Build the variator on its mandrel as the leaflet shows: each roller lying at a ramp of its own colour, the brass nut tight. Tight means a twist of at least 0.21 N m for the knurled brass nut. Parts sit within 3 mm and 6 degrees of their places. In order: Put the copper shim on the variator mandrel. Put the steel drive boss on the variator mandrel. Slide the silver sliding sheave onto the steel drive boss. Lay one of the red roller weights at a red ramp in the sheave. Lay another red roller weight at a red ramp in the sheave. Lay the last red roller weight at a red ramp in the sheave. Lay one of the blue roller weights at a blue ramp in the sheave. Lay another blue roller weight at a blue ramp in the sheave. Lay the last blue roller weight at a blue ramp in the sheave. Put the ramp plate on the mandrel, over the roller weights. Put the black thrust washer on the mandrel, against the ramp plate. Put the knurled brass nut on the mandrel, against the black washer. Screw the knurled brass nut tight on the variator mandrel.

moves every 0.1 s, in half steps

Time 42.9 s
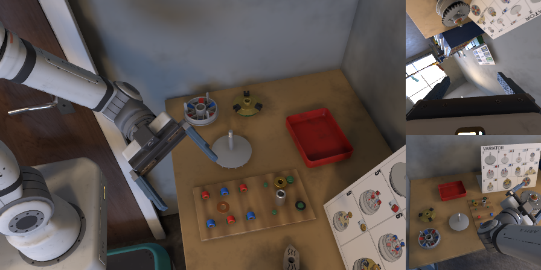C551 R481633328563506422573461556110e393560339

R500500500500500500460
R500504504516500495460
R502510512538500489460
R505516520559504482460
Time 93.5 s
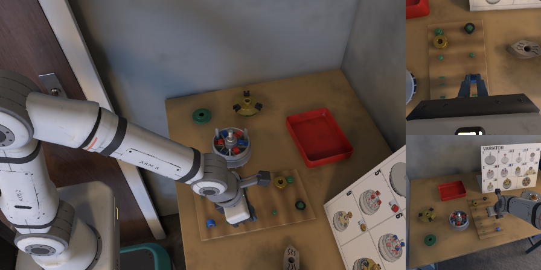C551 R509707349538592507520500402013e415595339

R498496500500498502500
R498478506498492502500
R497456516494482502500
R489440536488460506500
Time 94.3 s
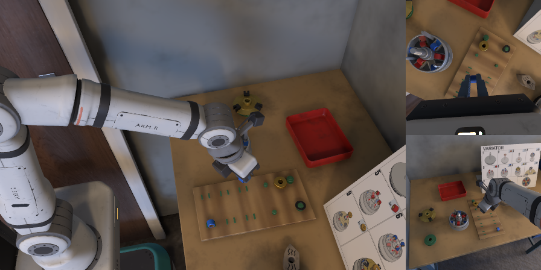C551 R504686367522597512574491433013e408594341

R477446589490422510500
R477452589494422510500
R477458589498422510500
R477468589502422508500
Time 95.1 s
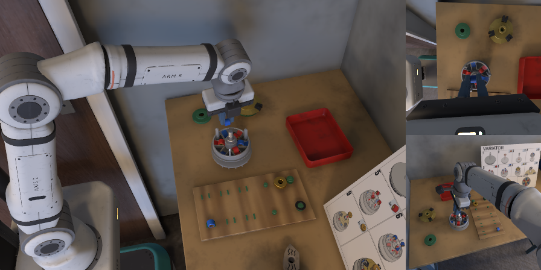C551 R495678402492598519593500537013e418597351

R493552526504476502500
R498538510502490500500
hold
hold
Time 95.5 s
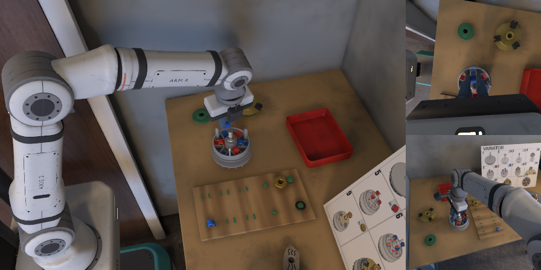C551 R495685405491598520590500544013e422599353

R498498498
R498502498
R500520500
R500538500502502500500
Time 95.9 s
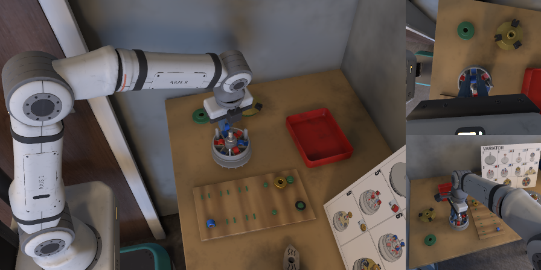C551 R494686404491598520590500544013e422599353

R500544502
R500536500
R500528500
R500522500
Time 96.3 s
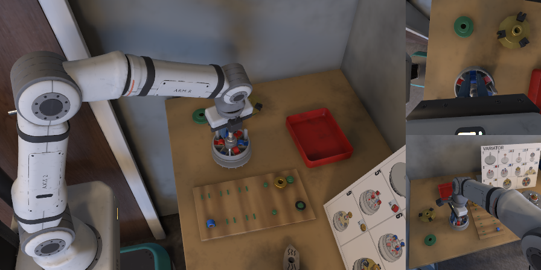C551 R495695405491597520590500543013e424600354

R500512500
R500504500
hold
hold
R500500500500500500514
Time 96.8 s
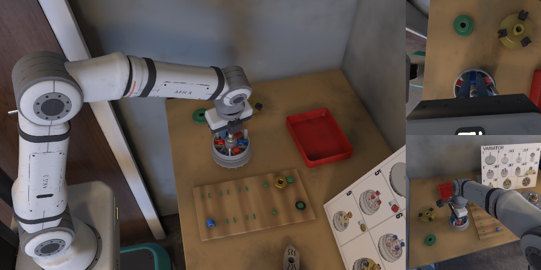C551 R495696405491597521590499543013e425600355

R500500500500500500503
R500496498
R500476496
R502452492
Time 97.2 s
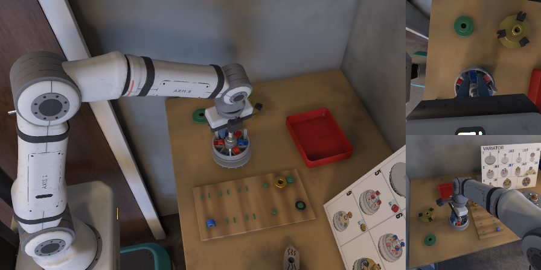C551 R495694404491597520590499543016e424600354

R502430490498506500500
R500424486496516500500
R493442466494538498500
R488466440494558496500
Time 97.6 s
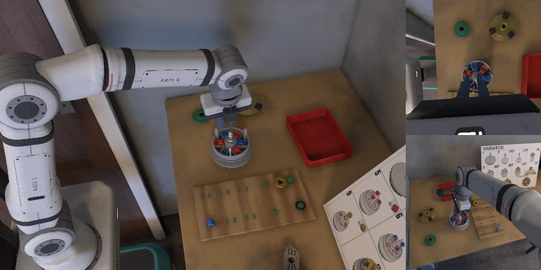C551 R494680398496598519597499524016e417597350

R485488424494570496500
R483504417494574496500
R483516413498576494500
R483520411500576492500
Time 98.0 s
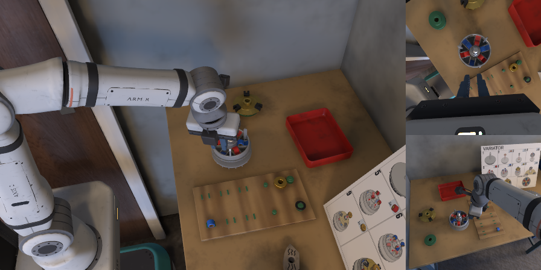C551 R490681380510598515595496469016e404593342

R483526409502574492500
R483532409504574492500
R481538409508574492500
R481540411510574492500
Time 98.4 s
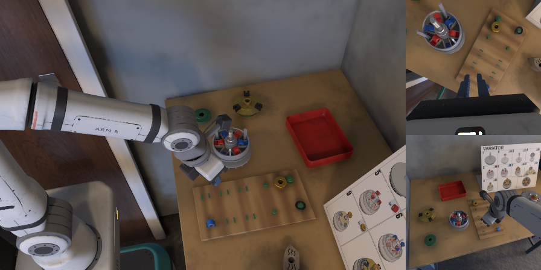C551 R487688361523597511564494424016e392592337

R483544413512574490500
R485546418514570490500
R488544438512554492500
R491536458508536494500
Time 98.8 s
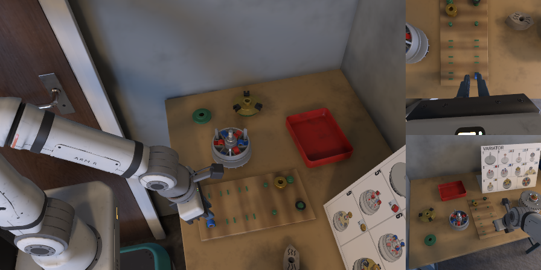C551 R484698346534594508524499403016e387592336

R495522478502518496500
R498508492500506498500
hold
hold
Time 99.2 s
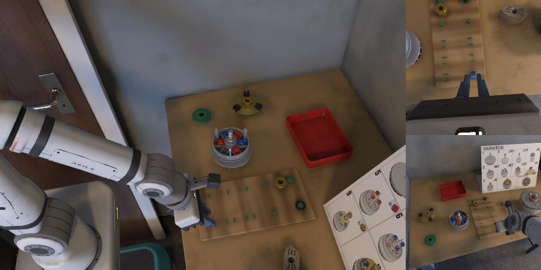C551 R483700344536593506519500402016e387592336

R502516502500500500508
R502532502
R502536500
R500528500
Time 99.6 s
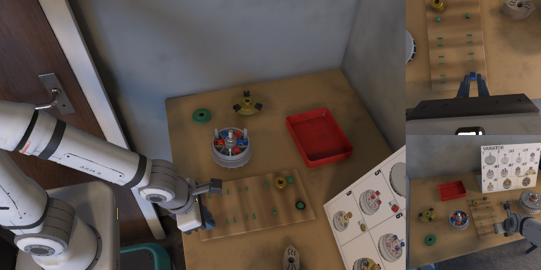C551 R484705344535593506519500402016e391592337

R498516500
hold
R500500500
hold
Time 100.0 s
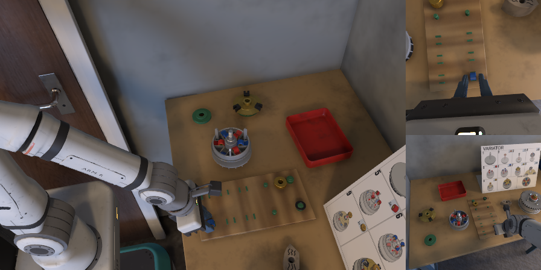C551 R483707344536593506519500402024e392592337

hold
hold
R500500500500500500476
hold
hold
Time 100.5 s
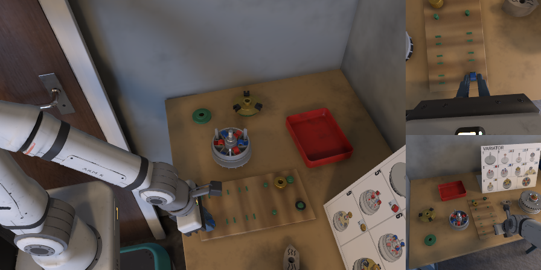C551 R483707344536593506519500402014e393592337

hold
hold
hold
R500496502500498500500
R502476506496496502500
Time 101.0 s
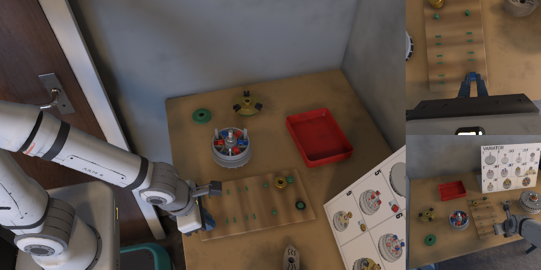C551 R483707344535593507519500402013e392592337

R505452518492490506500
R507440544484478515500
R514438572479468523500
R521444589477462527500
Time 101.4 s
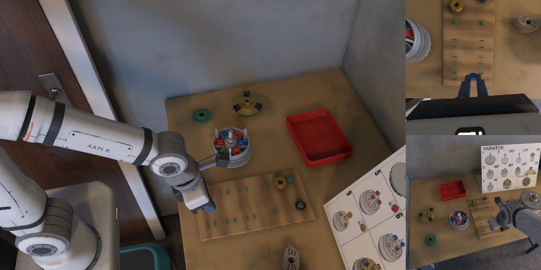C551 R485695353526597501533492406013e392592337

R521450595479458529500
R519456599481458531500
R521462601483458531500
R521470603485456533500
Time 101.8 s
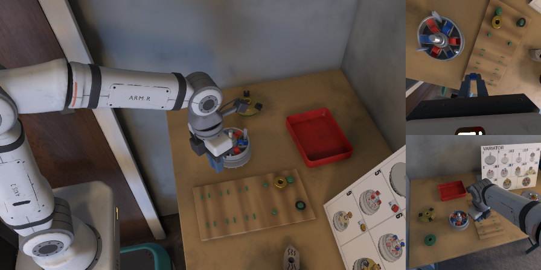C551 R489686371508599491559488420013e407594345

R521480599487458534500
R517498579491466530500
R512514556495476522500
R505514528498486510500
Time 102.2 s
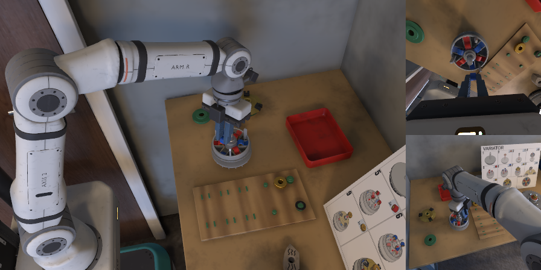C551 R493684390488598481581498441013e423600357

hold
hold
hold
R500520498500496500500
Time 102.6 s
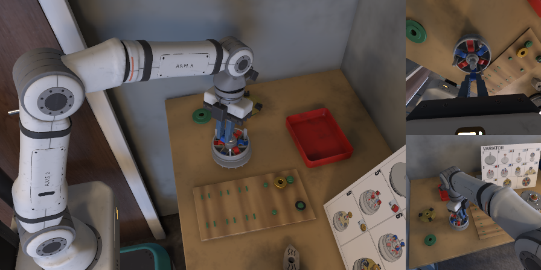C551 R494685392488597481582499443013e424601358

R500540498500494500500
R502544498
R502536500500498500500
R500528500
